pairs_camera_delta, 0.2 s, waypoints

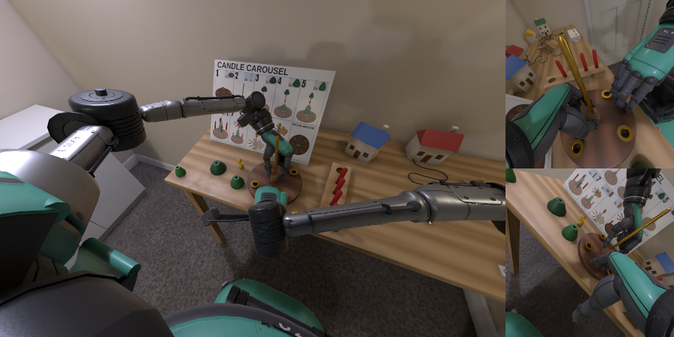R 31 126 471, 7 62 78, 10 -78 61, 96, tips 15 -12 123, 21 106 124, 5 105 125, -13 107 122, -28 104 102. L 73 17 539, -10 88 46, -93 -25 28, 9, tips 17 -30 124, 21 -64 126, 7 -44 63, -10 -41 57, -22 -41 51. Base. Head 23 42. Camera 473, -6 -64 -76

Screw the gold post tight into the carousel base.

R: position x=+1 y=+6 z=+4 rotation rx=-2.0 ry=-0.1 rz=+0.2 thumb thumb_x=+0 thumb_y=+0 thumb_z=+0 index index_x=+0 index_y=+0 index_z=+0 middle middle_x=+0 middle_y=-6 middle_z=+2 ring ring_x=+0 ring_y=+0 ring_z=+0 | L: position x=+0 y=+1 z=+0 rotation rx=+1.2 ry=+13.8 rz=+17.1 grip=-9 thumb thumb_x=+5 thumb_y=-26 thumb_z=-10 index index_x=-1 index_y=+25 index_z=-10 middle middle_x=+0 middle_y=+0 middle_z=+0 ring ring_x=-1 ring_y=-1 ring_z=-1 little little_x=+0 little_y=-1 little_z=+0
